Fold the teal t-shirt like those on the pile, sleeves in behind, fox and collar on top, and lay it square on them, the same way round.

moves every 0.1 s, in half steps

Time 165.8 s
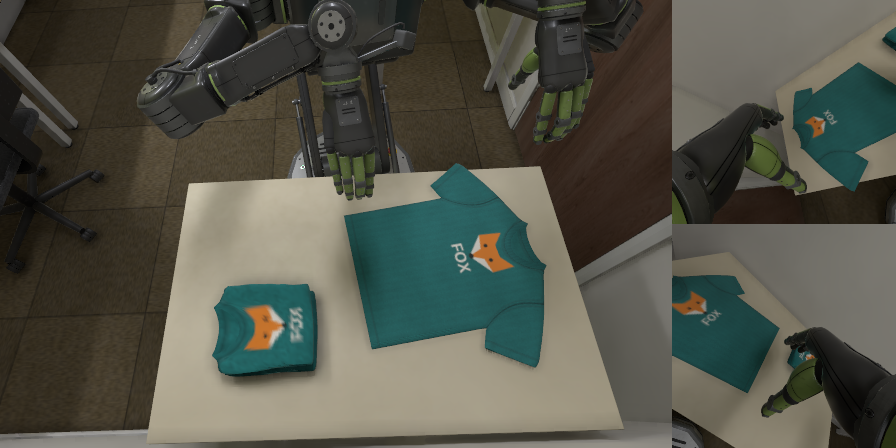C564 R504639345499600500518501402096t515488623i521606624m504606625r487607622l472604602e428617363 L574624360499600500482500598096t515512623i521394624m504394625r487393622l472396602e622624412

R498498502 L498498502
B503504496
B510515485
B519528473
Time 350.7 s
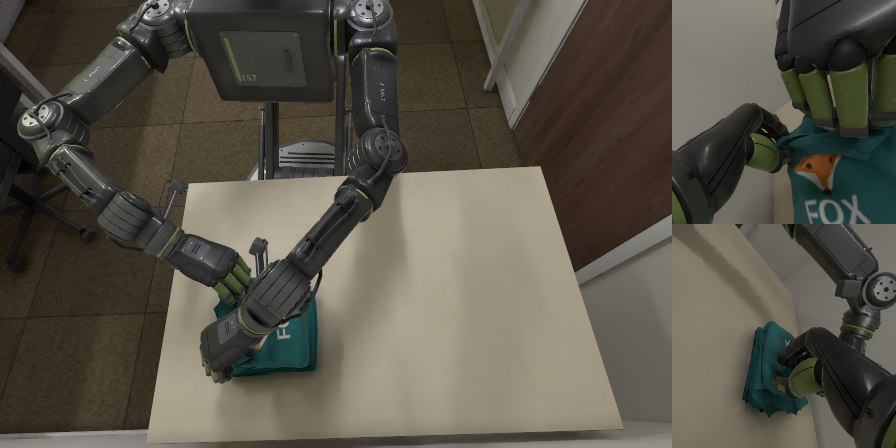C564 R445673302518594470595475480020t515529625i521563625m504563625r488563622l473565610e359639370 L448673271496597477595511530016t515468624i521438625m504437625r487437622l472435609e513640349

R496496502500500506500t500497500i501504500m500504500r500505500l500506500e500486498 L494494502498500506500t500510501i500494501m500495501r500495500l500494500e500498498
R492496502500500506500t500495500i500506500m500506500r500506500l500507500 L494494502498500506500t500507500i500494500m500494500r500494500l500493500e500494498
R492492500500500506500i500505500m500505500r500505500 L492492500498500506500i500496500m500496500r500495500e498498502
R490498500500500506500t500494500i500506500m500506500r500506500l500506500 L492502502500500504500t500505500i500494500m500494500r500493500l500494500e492504500
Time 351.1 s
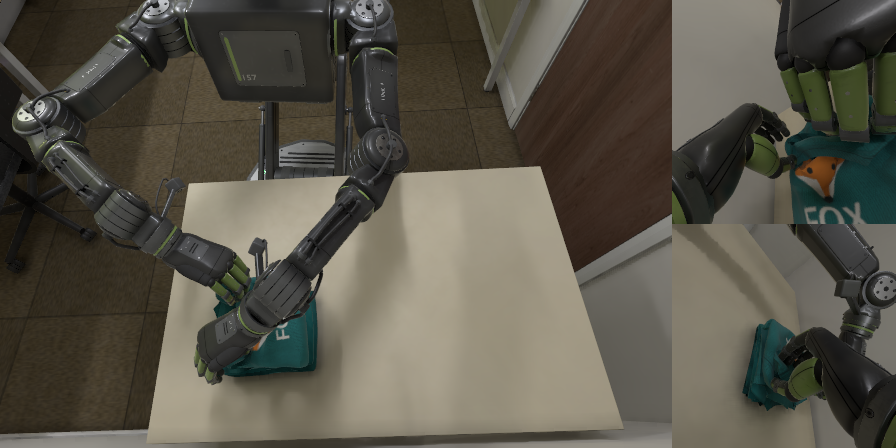C564 R443673302514594470596480480031t515524624i521570625m504570625r488571622l473572610e358636370 L446672271491597476594515529032t515477624i521430625m504430625r487430622l472428609e513640349

R490496500498500506500 L490498502500500504500i500495500m500495500l500495500e490506502
R486496502498500506500t500496500i500503500m500503500r500503500 L486494502500500506500e486502500
R484498501500500504500t500497500i500503500m500502500r500502500l500502500 L482498501500500506500t500502500i500498500m500498500r500498500l501498500
R480498501500500504500i500502500m500502500 L480498501
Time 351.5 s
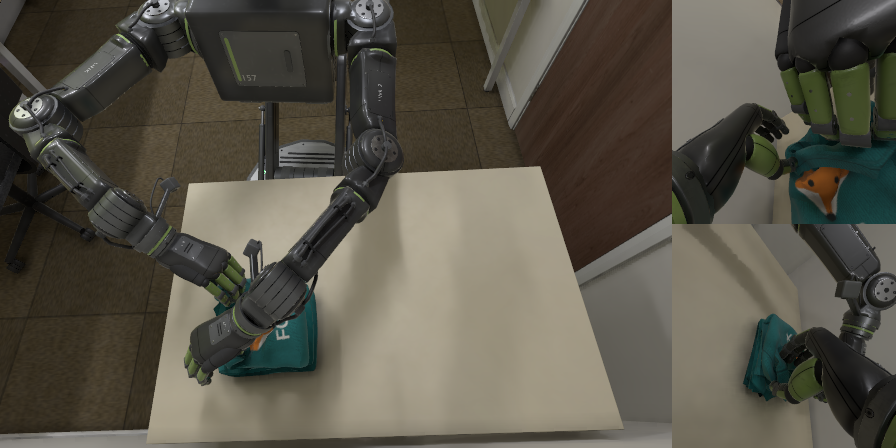C564 R439673301511595470596483480040t515520624i521574625m504574625r488575622l472577610e357635370 L442672271488596477594519529040t515480624i521426625m504426625r487425622l472423609e511641349

R476500499500500504500t500498500m500502500r500502500l500502500 L478500501500500504500t500502500i500499500m500499500l500499500
R476498499500500504500 L476498501500500506500r500499500
R478498501500500504500 L478498501
R478498501 L478498501498500502500
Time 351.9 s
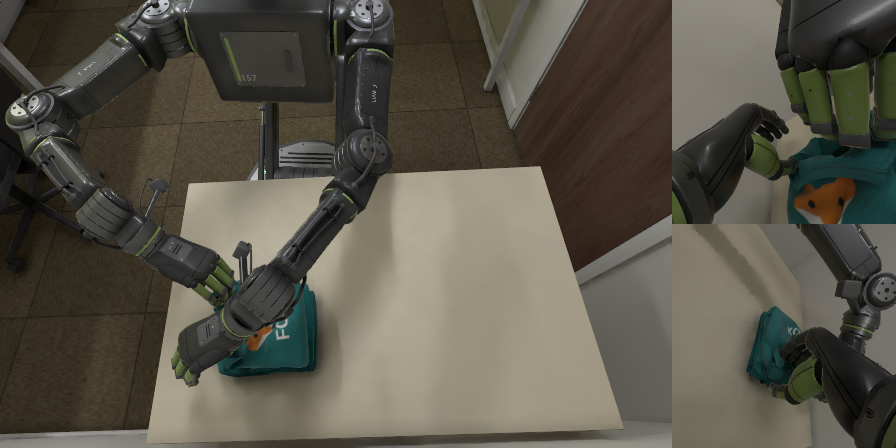C564 R434673301508595469597485480042t515518624i521575625m504575625r488576622l472578610e355635372 L436672270485596477593522529042t515482624i521425625m504425625r487424622l472423609e506641349

R476498499500500502500 L476498499
R476500499 L476500501
R480500499 L480498501
R486500502 L486498502
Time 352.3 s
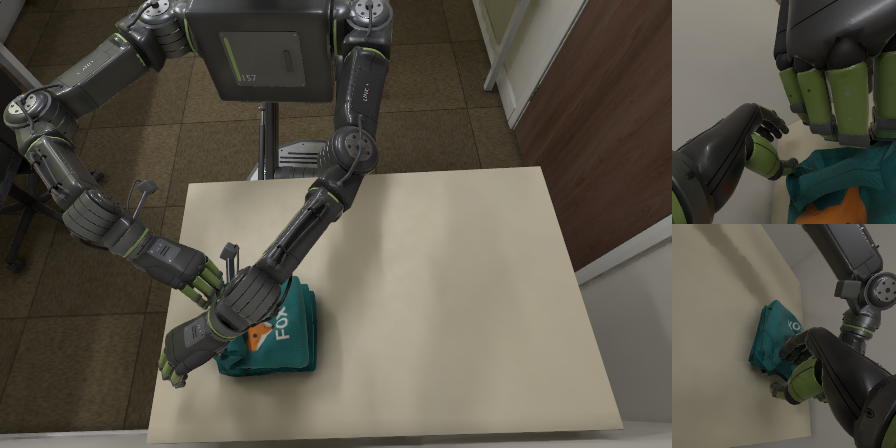C564 R429673301507595469597486480042t515518624i521575625m504575625r488576622l472578610e353636374 L431672270485596476593522529042t515482624i521425625m504425625r487424622l472423609e500640350

R492498504 L492496504e488490502
R496492504498500500500 L498490504e500488502
R498484504e496494504 L500484504498498500500e506488500
R500476506498500498500e496486504 L500478506e508486500
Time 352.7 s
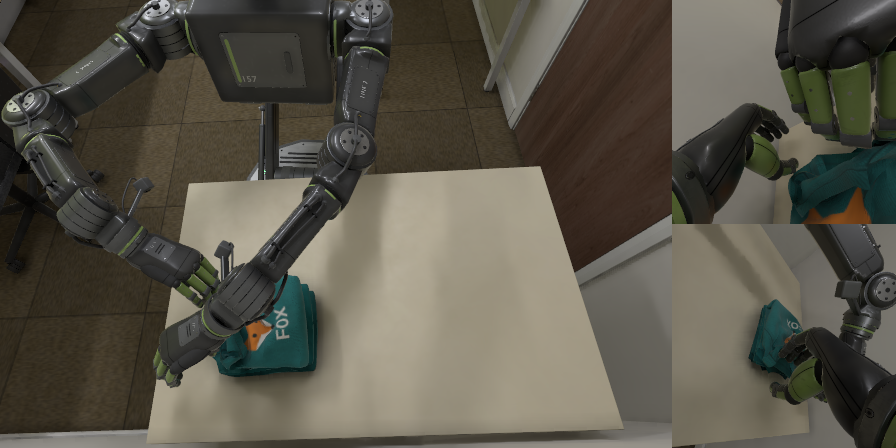C564 R427671301508595469597485480042t515518624i521575625m504575625r488576622l472578610e352636375 L430670270485596475593522530042t515482624i521425625m504425625r487424622l472423609e499637350

R500468504 L500470506498500500500
R500468506498500500500 L500466508498500500500
R500462504 L500460508
R500456506498500498500 L502456506498500500500
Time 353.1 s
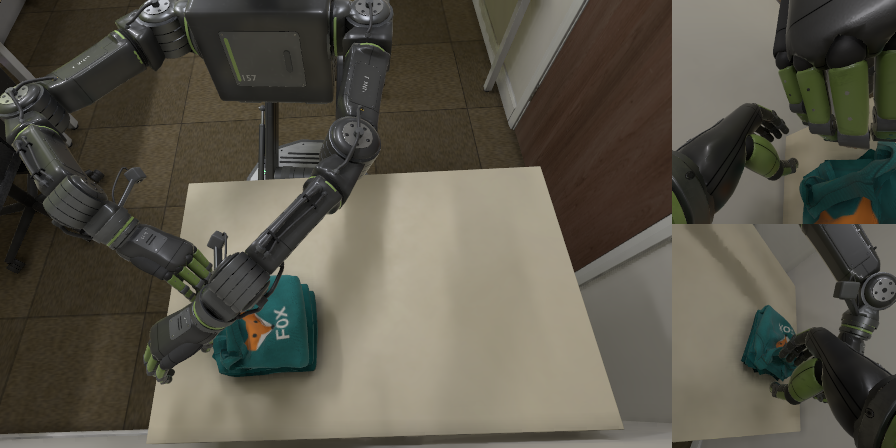C564 R427664302509594467597484481042t515518624i521575625m504575625r488576622l472578610e351633375 L430663271486595474593522530042t515482624i521425625m504425625r487424622l472423609e501634350

R500454506 L502456506496500500500
R500472504498500500500 L502472506
hold
L502498502
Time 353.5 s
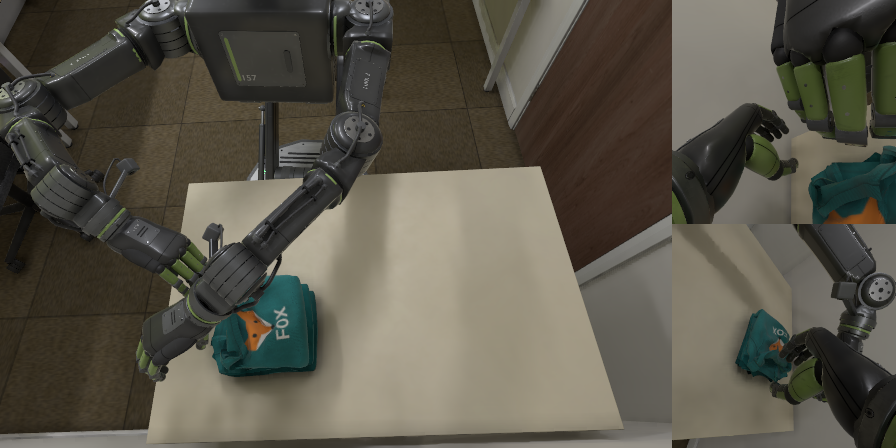C564 R427659302509594466597483481042t515518624i521575625m504575625r488576622l472578610e351631376 L430658271486595473593522529042t515482624i521425625m504425625r487424622l472423609e501631350

hold
hold
R502496508502502500500 L508496504
R498496512502504498500r500499500 L514494504502498500500t500499500i500501500r500501500
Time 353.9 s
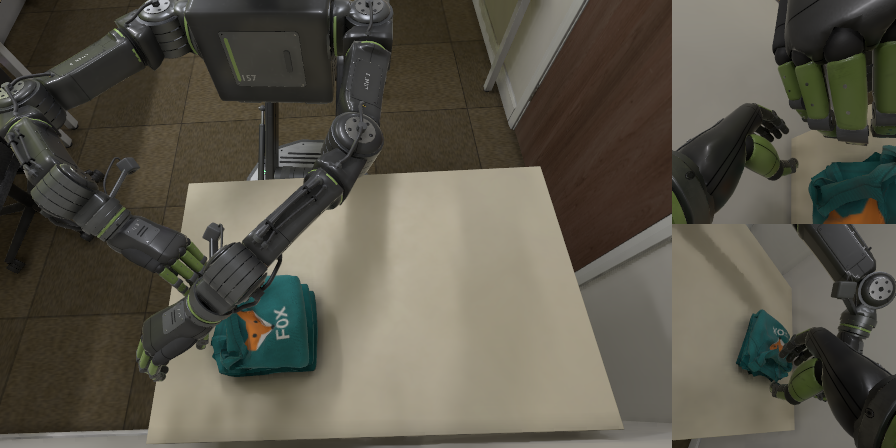C564 R426659303509594467596483480042t515518624i521575625m504575625r488576622l472578610e351631376 L430658271486595473593522529042t515482624i521425625m504425625r487424622l472423609e502631350

R493494520504508498500 L524494507
R489494528508514498500t500501500m500499500l500499500 L532492509502496500500t500498500i500500501m500501500r500502500l500501500
R485492532510516496500 L542492509502496500500t501494499i500502500m500502499r500501500
R485492534510518494500t500502500i500499500 L544492509504496498500t500499500i500501500m500501500r500502500l500502500
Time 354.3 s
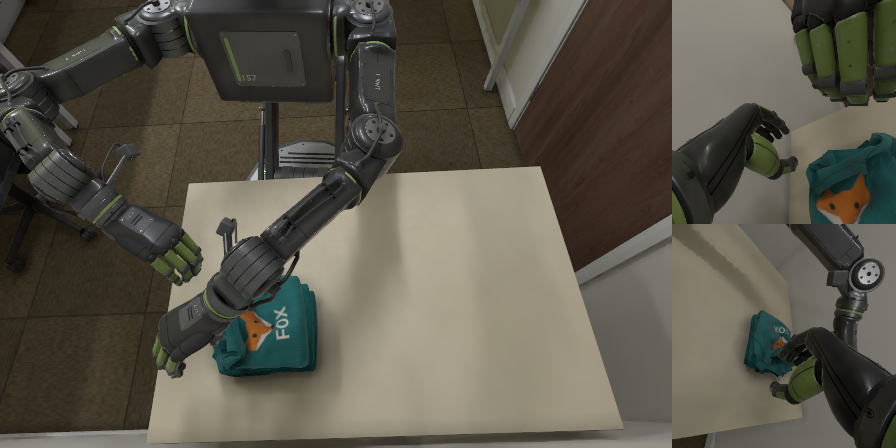C564 R423658309509595472593482469041t515519624i521575625m504575625r488575622l472577610e346630380 L437657273487596474592521532037t515478624i521426626m504426625r487426622l472423609e510631349

R483494531512518494500t500501500e477486527 L546492509504494498500i500502500m500501500r500501500
R481494527512518496500e481486523 L546492511504496498500t500501500i500501500m500499500r500502500l500502500e546494503
R481494523512518496500t500499500 L548494512504496498500t500495499i500503499m500501499r500501500
R483496519512518496500 L548496512504496498500t501500500i500501500m500501500r500501500
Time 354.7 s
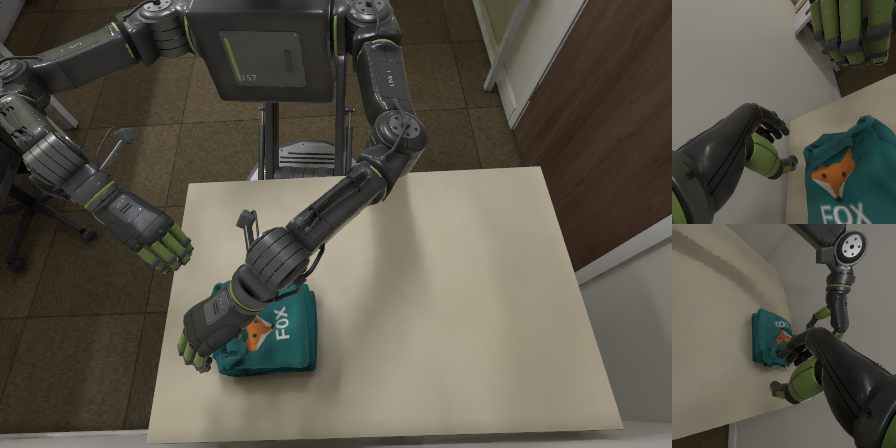C564 R419657314509597479587483454040t515519624i521574625m504575625r488575622l472577610e342627385 L447656275489597476591519536034t515477624i521429625m504427625r487428622l472425609e520630350

R483498515512524498500 L548502514506496500500t500495499i500504499m500502500
R484496513512530500500 L546500513508496502500t500501501i500501501m500503501r500501500l500501500
R482496511514534502500 L548500516510498502500t500494500i500503500m500501500
R482498511514534502500 L547500518508498502500t500501500i500499500m500502500r500502500l500502500
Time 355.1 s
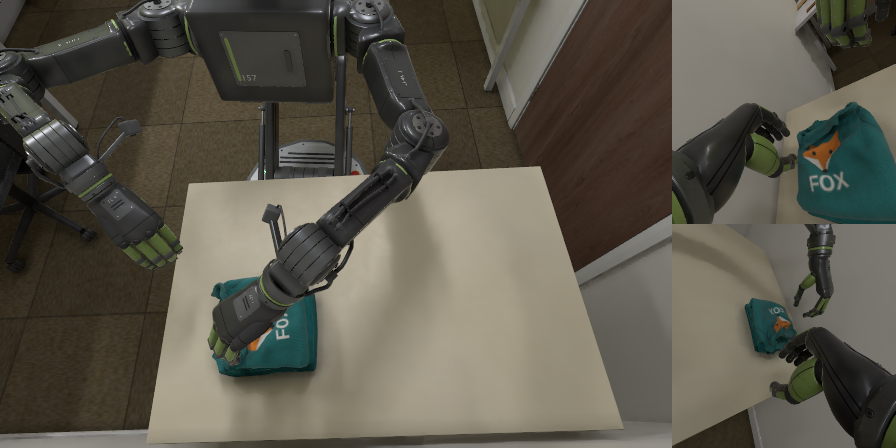C564 R414657317504599488574488434041t515519624i521574625m504575625r488575622l472577610e340625388 L457657278489598482590518540029t515474624i521431625m504429625r487429622l472426609e529632351

R482498509514534502500 L547502520508498502500t500501500r500501500
R482498507514532504500 L545506519508498502500i500499500r500501500
R482496503512530502500 L541506519508498502500
R484496501510526502500 L535504517508500500500
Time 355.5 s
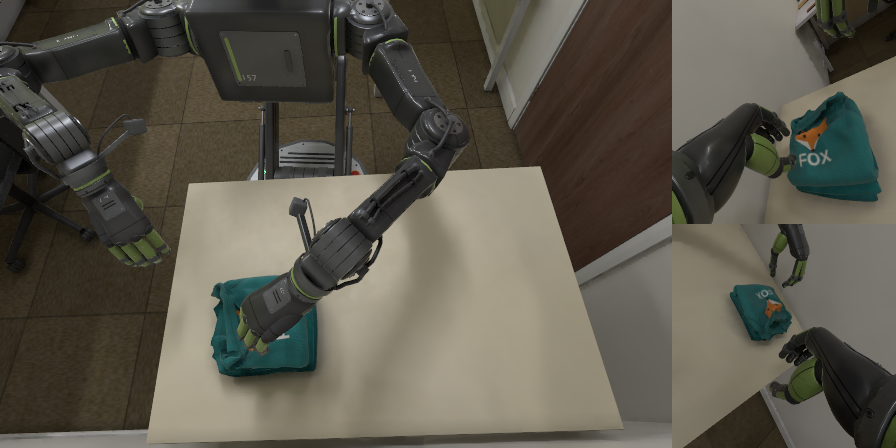C564 R410657318501600497556497417041t515519624i521574625m504575625r488575622l472577610e340622389 L467658282488598487589517542031t515476624i521430625m504430625r487430622l472428609e538634353

R490498500508518502500 L526502513504500500500
R494498500504510502500e504488498 L516502509502500500500
R498498502502504500500
L502498504
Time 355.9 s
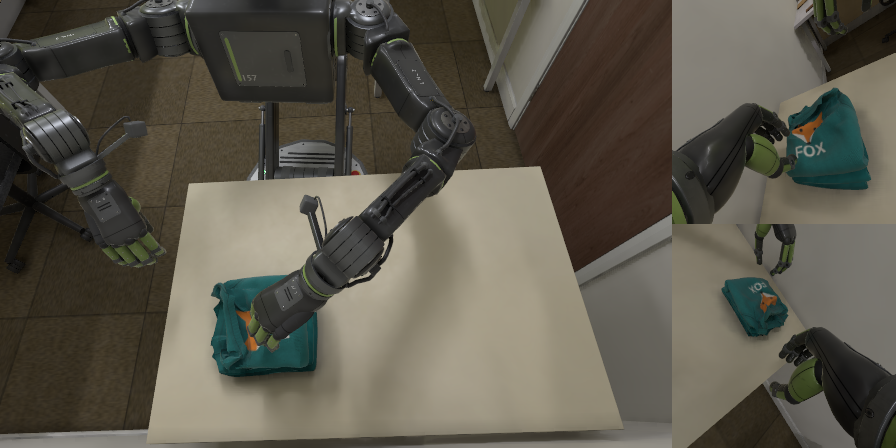C564 R409657318500600500550500414041t515519624i521574625m504575625r488575622l472577610e340620389 L470659283487599489589516542031t515476624i521430625m504430625r487430622l472428609e541635355

hold
hold
R504498496498498502500 L502500502t500499500r500501500l501501500
R508498490498492502500i500501500m500501500r500501500l500501500 L504500502500498502500t500494499i500503500m500501500r500502500l501502500
R517498481498486502500 L506504502500498504500t500499500i500501500m500499500
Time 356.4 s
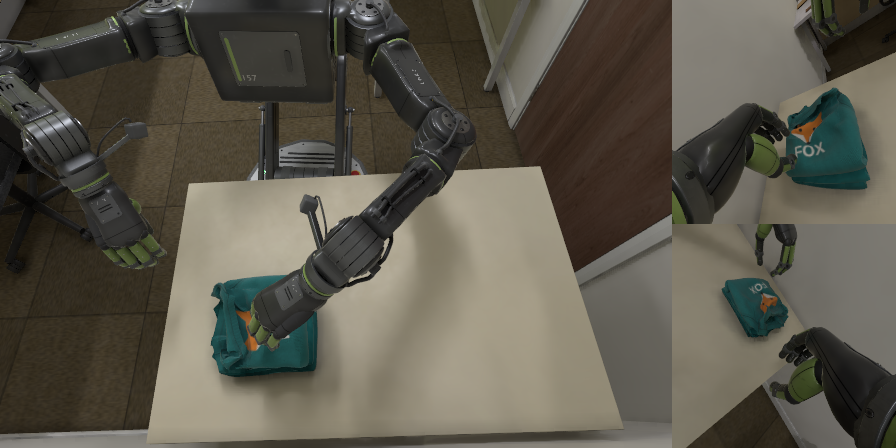C564 R409657317499600499553500415041t515519624i521574625m504575625r488575622l472577610e341620388 L470659284487599489589516543029t515475624i521431625m504430625r488431622l473428610e542635355

R523498471496480502500t500499500i500502500m500502500l500502500 L508506504500498504500t501491498i500505499m500503499r500503500l500503500
R529498465494474504500r500501500 L510508504500498506500t500500501i500502500m500503500r500502500
R533500463492472504500t500498500i500502500m500502500r500502500l500502500 L510508504498498508500t500492498i500505499r500503500l500503500e518508507
R535500461492472504500 L508508504498498506500t499502501i500501501m500503501
